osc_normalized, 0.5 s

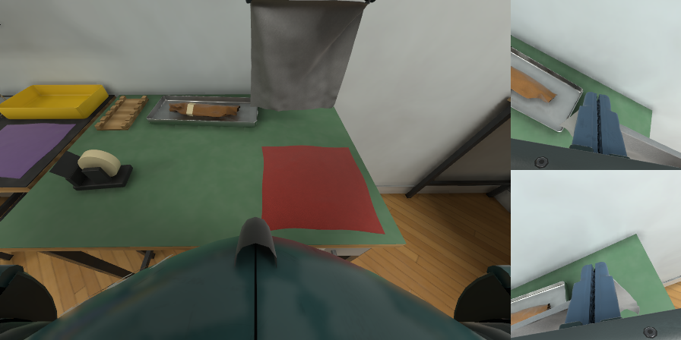R 617 -236 1177, 82 4 -58, -10 -97 -21, 2. L 601 10 1178, 82 4 -57, 19 -96 21, 1. Base. Head 0 50. Camera 106 0 1228, 64 0 -77, 0 -100 0

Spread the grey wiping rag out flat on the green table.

[0.000, 0.000, 0.000, 0.000, 0.000, 0.000, 1.00, 0.000, 0.000, 0.000, 0.000, 0.000, 0.000, 0.98, 0.000, 0.000, 0.000, 0.000, 0.000]
